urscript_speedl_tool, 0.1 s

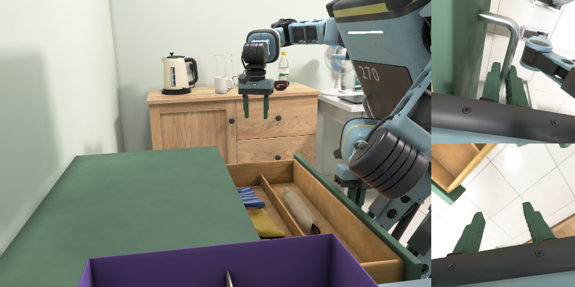R 129 269 1254, 0 100 0, -94 0 35, 56. L 351 459 897, -7 100 -2, 99 8 13, 10. Base. Camera 1153, -1 28 96, 100 4 0

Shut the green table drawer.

speedl(in_tool([0.000, 0.000, 0.000, 0.00, 0.00, 0.00]), a=5) # right
rq_move(125) # right
speedl(in_tool([-0.009, -0.107, 0.013, 0.21, -0.04, 0.00]), a=5) # left
rq_move(255) # left
set_base([0.000, 0.000, 0.00])
